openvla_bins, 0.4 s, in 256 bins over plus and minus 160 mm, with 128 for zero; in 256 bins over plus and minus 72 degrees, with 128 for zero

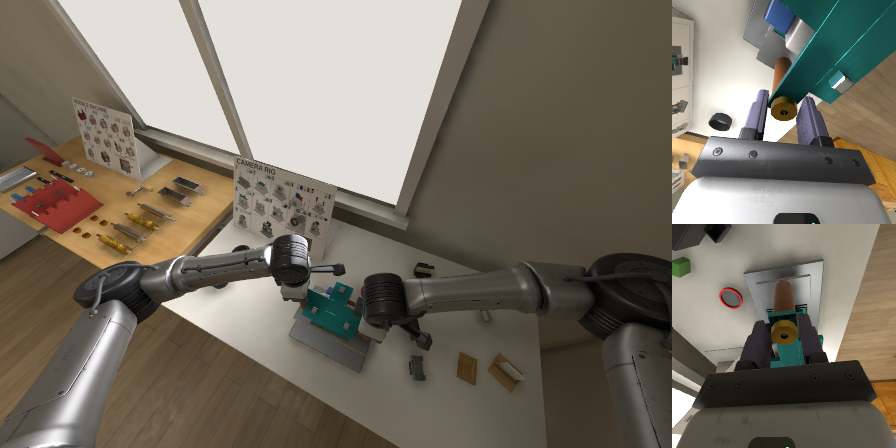R 86 238 539, 0 60 80, -38 74 -56, 36. L -92 173 588, 0 60 80, -6 80 -60, 37. Base. Camera 780, 0 -60 -80

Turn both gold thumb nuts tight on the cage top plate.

128 128 128 128 128 128 66 128 128 128 128 127 127 68 128 128 128
